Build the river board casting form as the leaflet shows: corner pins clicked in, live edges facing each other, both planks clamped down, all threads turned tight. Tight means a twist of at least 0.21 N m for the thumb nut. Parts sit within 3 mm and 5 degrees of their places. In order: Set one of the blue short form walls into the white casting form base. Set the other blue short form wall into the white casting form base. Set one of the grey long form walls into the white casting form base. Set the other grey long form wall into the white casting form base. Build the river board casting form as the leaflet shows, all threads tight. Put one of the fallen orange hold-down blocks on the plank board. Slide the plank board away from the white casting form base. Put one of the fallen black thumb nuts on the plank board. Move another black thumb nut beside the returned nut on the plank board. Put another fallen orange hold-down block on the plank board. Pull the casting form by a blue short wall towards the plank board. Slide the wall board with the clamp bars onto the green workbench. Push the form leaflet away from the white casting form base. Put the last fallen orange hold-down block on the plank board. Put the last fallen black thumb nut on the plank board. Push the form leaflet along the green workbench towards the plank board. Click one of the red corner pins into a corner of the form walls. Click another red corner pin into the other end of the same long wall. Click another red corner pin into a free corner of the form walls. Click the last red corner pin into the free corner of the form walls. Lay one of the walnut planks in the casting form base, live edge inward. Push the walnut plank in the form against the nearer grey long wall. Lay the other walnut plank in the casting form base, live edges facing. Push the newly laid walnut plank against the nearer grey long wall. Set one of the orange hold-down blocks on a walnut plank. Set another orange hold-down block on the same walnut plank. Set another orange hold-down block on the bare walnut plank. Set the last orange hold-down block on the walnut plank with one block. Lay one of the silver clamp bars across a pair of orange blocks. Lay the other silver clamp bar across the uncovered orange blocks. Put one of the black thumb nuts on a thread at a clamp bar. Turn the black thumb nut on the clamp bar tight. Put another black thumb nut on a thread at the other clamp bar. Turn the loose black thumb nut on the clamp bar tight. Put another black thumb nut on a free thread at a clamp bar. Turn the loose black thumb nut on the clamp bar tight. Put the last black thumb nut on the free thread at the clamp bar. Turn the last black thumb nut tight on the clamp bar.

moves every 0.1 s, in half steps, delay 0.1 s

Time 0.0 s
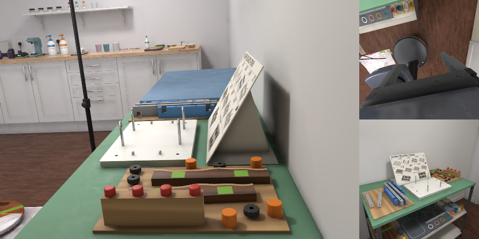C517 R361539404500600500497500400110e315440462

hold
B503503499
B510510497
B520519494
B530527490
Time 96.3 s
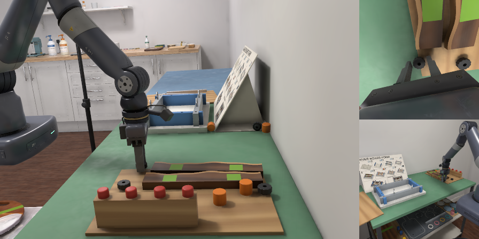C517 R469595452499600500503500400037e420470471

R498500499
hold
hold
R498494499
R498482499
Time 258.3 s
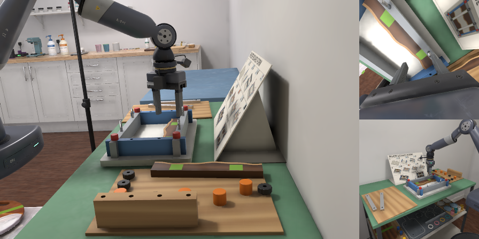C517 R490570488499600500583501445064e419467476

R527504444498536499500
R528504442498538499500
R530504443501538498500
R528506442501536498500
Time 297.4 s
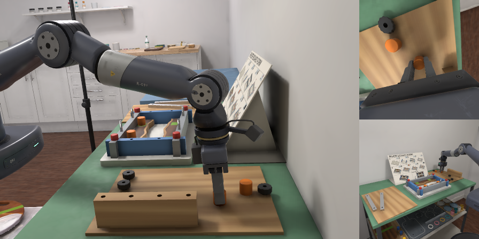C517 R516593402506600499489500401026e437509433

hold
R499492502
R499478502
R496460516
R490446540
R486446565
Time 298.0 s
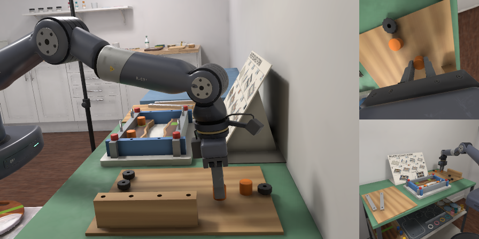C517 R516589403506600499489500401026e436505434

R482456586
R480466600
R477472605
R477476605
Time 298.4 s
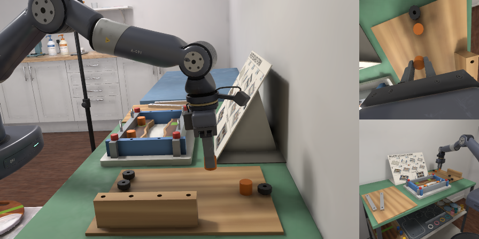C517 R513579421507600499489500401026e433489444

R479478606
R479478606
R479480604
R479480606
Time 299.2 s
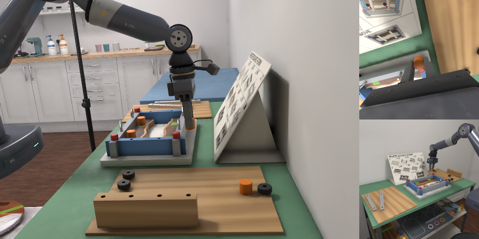C517 R504570467507600499488499401026e424472467

R478478603
R478480603
R479484602
R480490598
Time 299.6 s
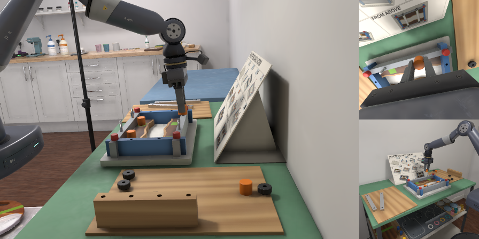C517 R499566490506600498489499401026e421469478

R480496598
R481506594
R482518586
R485536569
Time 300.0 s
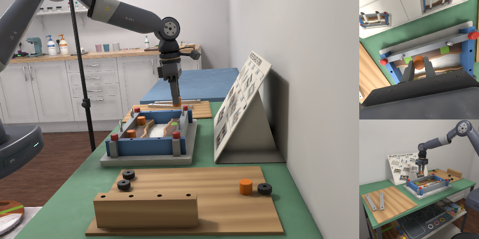C517 R495566512506600498488499401026e419470488

R489554546
R493554526
R495542509
R497524501
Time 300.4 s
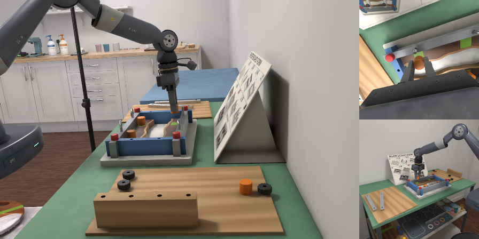C517 R493576523506600499488499401026e421476495

R499508497
R497502496
hold
hold
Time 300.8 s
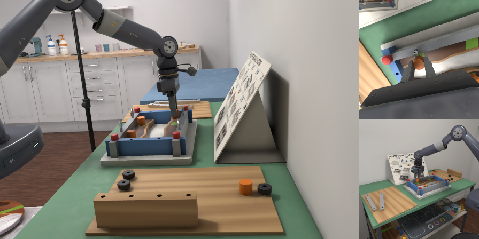C517 R493580524506600499489500401026e422477495

hold
hold
hold
R497498496
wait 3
R498506499
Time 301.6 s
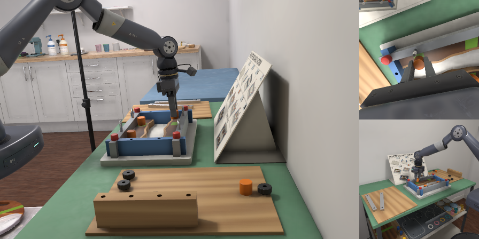C517 R493580523506600499489500401026e422477495

R498512499
R498516499
R499516497
R499512497501500498500
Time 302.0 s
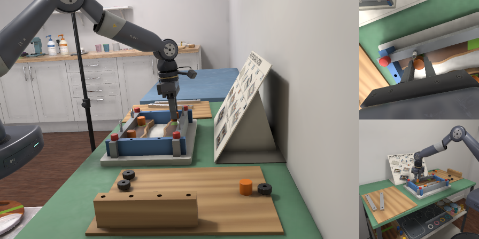C517 R493583523506600499489499401026e423478496

R498506499
R498504499
R498502499
hold
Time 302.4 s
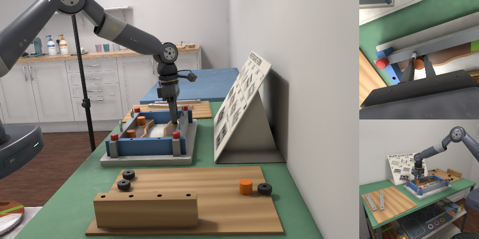C517 R493585523507600499489500401026e424479496

hold
R496500498500498500511
hold
hold
hold
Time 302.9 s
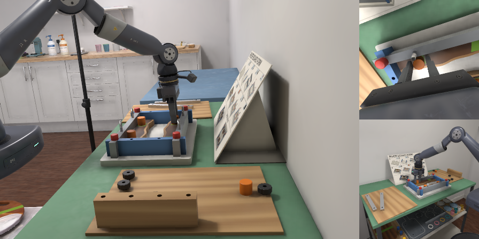C517 R493585523507600499489500401037e424479496

R499490497
R499476497
R500456496
R501434489
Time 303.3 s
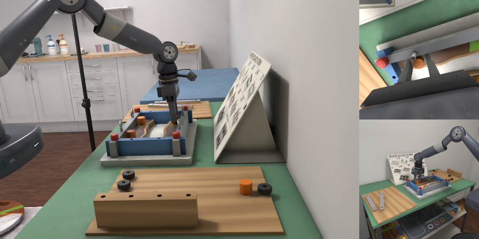C517 R493583523507600499489500401037e423478496

R508428468501502498500
R519436438499502497500
R526458415499500497500
R532476404500500496500
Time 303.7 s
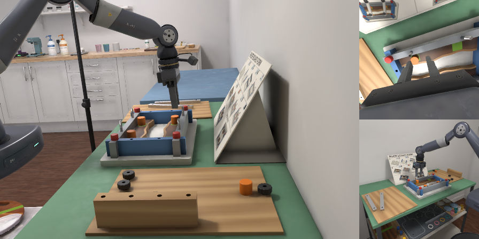C517 R495569516508600499489500401037e420472490

R534488396500500496500
R535498394498500495500
R535504394498500495500
R533508393498500495500
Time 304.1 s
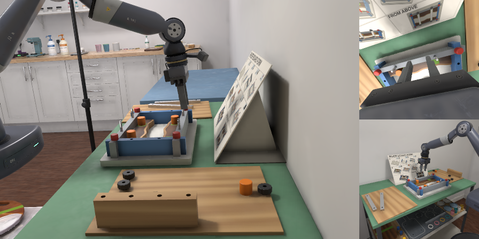C517 R503566494511599499489500401037e422470480

R533510393498500495500
R534510396498500495500
R534510396500500496500
R535510394501500494500
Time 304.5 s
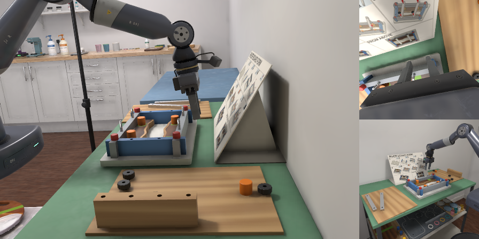C517 R511569471515599498489500401037e426474469

R533510398499500493500
R533510393498500495500
R534510396498500495500
R535512394498500495500
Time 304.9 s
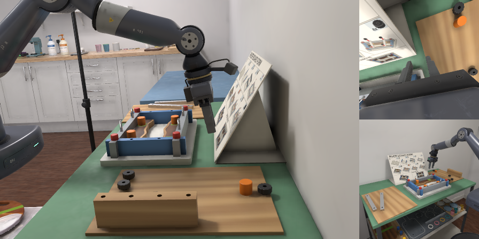C517 R519572448518598498489500401037e430480458

R534512396498500495500
R534512396498500495500
R530516403498500495500
R528526411500500496500
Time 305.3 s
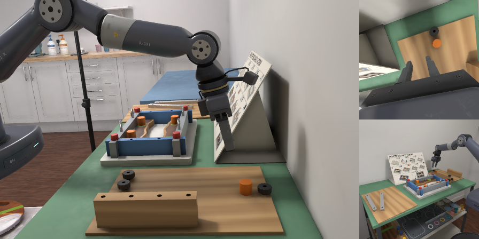C517 R527574425522598498489500401037e435492446

R522530432500500496500
R511528465
R504518488
R501510498
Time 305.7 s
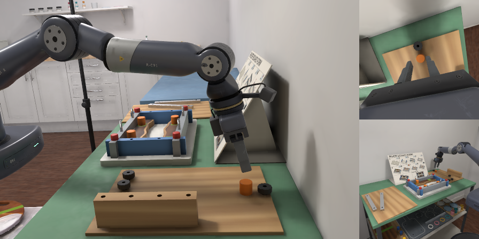C517 R532581411524597498490500401037e438507439

R498502499
hold
hold
hold
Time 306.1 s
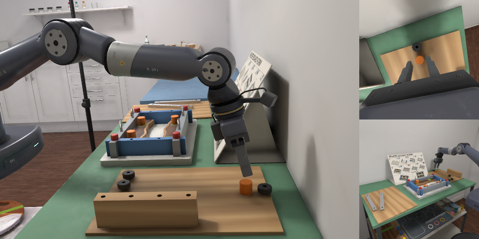C517 R532582410524597498489500401037e439508438

hold
hold
R498500504
hold
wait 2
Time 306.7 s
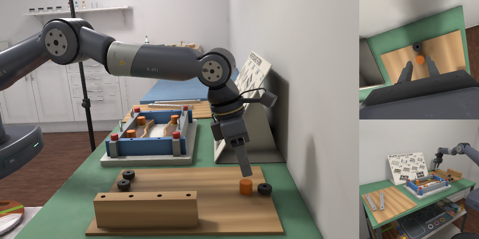C517 R532583411524597498489500401037e439508438

R498510499
R498522499
R498534499
R500538500
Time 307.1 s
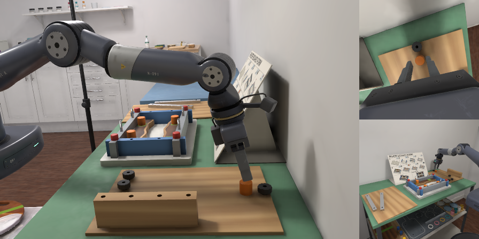C517 R532586411524597498489500401037e439509438

R499532502
R497522501
R498512499
hold
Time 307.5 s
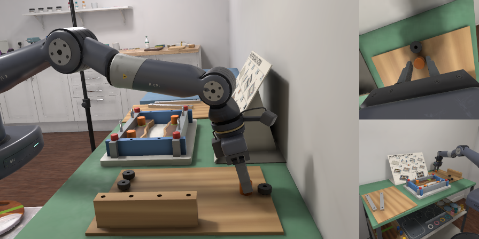C517 R532593411524597498489500401037e440513438

R497500501
hold
hold
hold
R498498499500502500463
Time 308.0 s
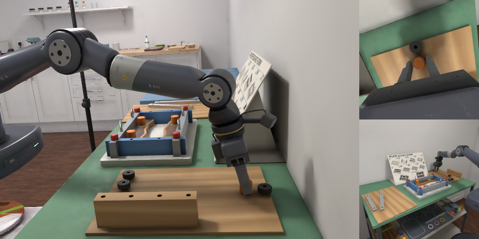C517 R532593411524597498489500401037e440513438

hold
hold
hold
hold
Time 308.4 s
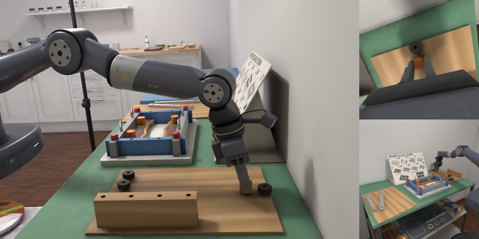C517 R532593411524597497488500401026e440513438

hold
R499492502
R498480504
R491466513
R479456532
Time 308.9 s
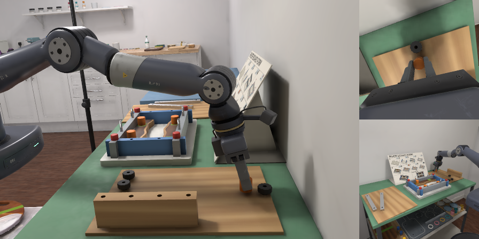C517 R532591411524597497488500401026e440512438

R467452555
R458454573
R453456582
R450458582
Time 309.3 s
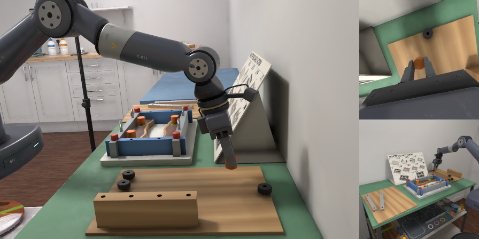C517 R524581424525597497489500401026e435493444

R450460582
R450460582
R449458584
R451458581
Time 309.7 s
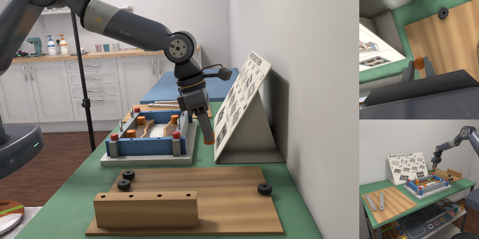C517 R514572442525597497488500401026e427476454

R453460582
R454466580
R452470583
R452476579
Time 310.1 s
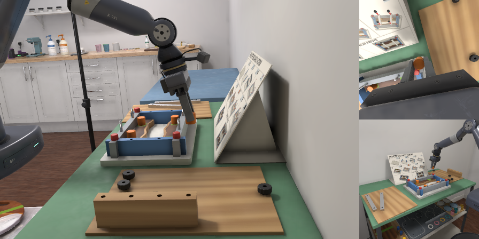C517 R504564461525597497489500401026e418465463

R453484577
R454496575
R458514573
R463536562
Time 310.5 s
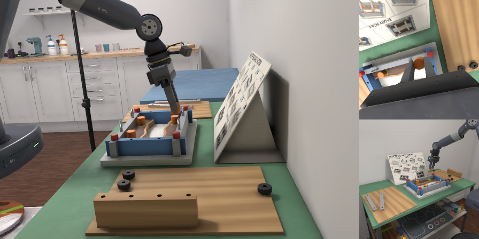C517 R494562478524597497488500401026e410458471

R474554541
R484566523
R493558510
R496540503
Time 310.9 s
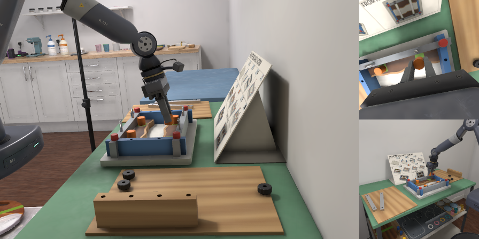C517 R489575486524597497489500401026e412460476

R498524499
R498510499
hold
hold
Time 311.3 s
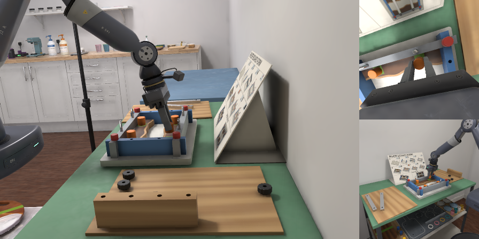C517 R489579486524597497489500401026e415463477

R499498497
hold
R499498497
R500498496
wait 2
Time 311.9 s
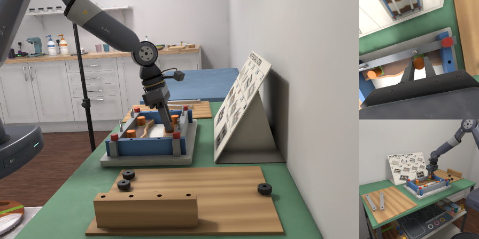C517 R489579486524597497489500401026e415463477

hold
R498506499
R498512499
R498516499
R498518499501500498500
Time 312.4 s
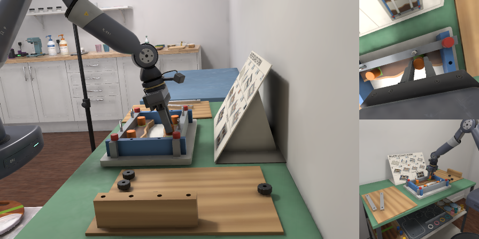C517 R489581486524597497489500401026e416464477

R498514499
R496508498
hold
R498502499
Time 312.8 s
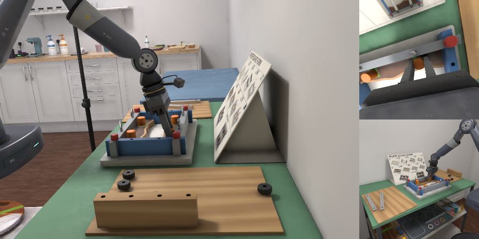C517 R489584486525597497489500401026e417465477

hold
hold
R498500499500500500510
hold
hold
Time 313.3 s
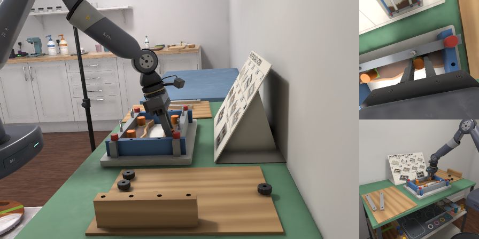C517 R489585486525597497489500401031e417466477

hold
R498496499
R498484499
R498468499
R498444499
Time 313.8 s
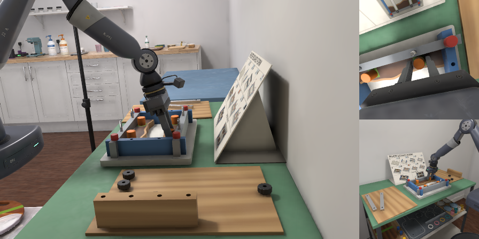C517 R489584486525597497489500401036e417465477

R498430499
R499438497
R499460497
R498480499
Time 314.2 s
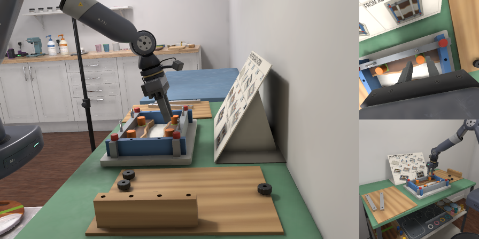C517 R489571486525597497489500401036e411459476

R498492499
hold
hold
B500503500
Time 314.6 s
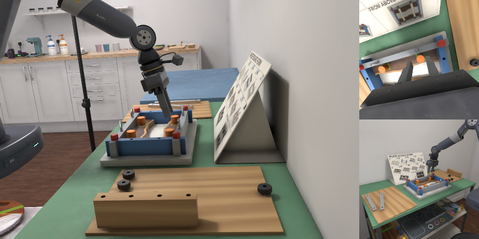C517 R489568486525597497489500401036e409459476

B500513500
B500526501
B500538501
B500548502
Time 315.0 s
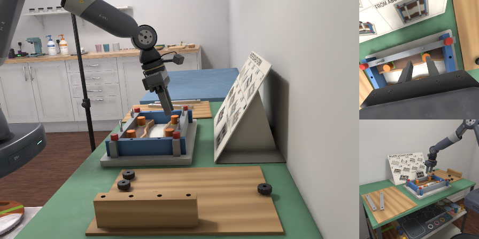C517 R490568493525597498489500401036e410459481

B500556502
B500560502
B500562501
B501561502
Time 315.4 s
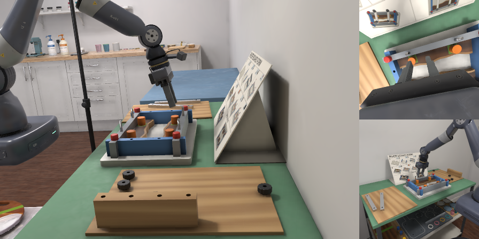C517 R493569519525597498489500401036e413459505

B501557502
B500549502
B500540501
B500528501
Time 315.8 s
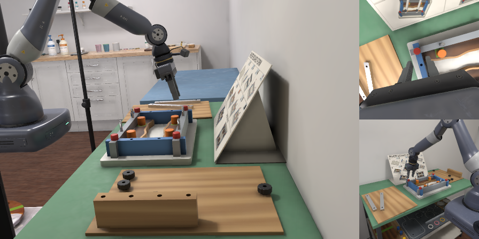C517 R496569544525597497490500401036e416459530

B500515500
hold
hold
hold
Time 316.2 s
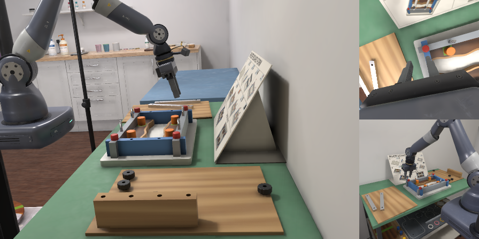C517 R497569548525597498490500401036e416458538

hold
hold
hold
hold
R498488504
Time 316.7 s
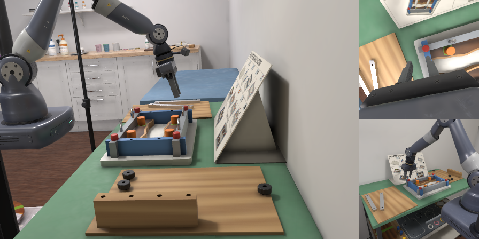C517 R496568548525597498490500401036e416458538

R496478507
R494476524501502503500
R493482544502506505500
R489498569503510508500
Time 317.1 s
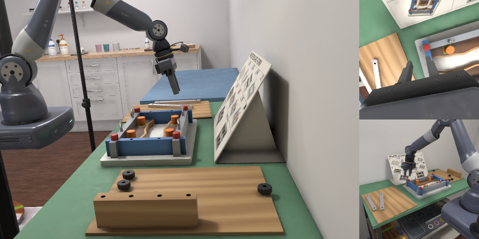C517 R496565549525597498490500401036e414457538

R486514587503512508500
R485524594502512510500
R483526597503512511500
R485528598503512511500
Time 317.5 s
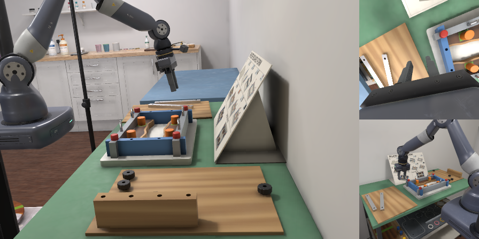C517 R494566565519598498482501402036e416460547

R485528598503512511500
R484528600503512511500
R483528597502514510500
R485530594502514510500
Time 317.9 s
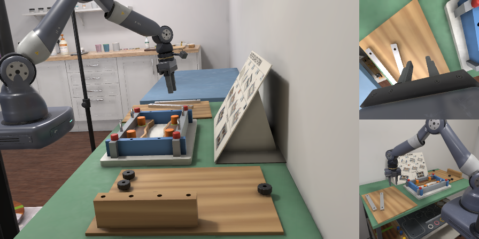C517 R491573589509600498472501404036e421468558

R485532594503512508500
R487538581503510508500
R490542562501508507500
R493536539
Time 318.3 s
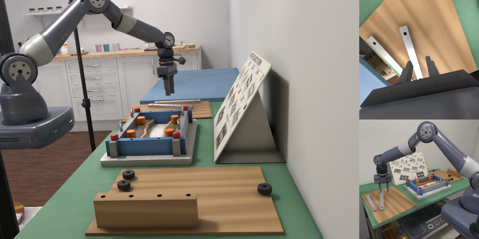C517 R488580608502600499463500407036e424479569

R495526518502502501500
R497514505
hold
R499502502
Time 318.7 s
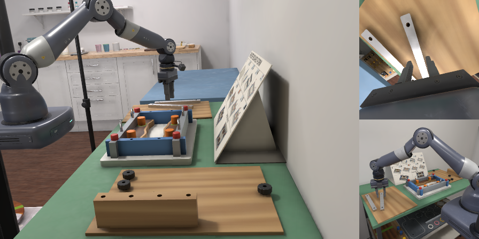C517 R487586613500600499460499408036e426484572

hold
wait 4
R497502505
hold
hold
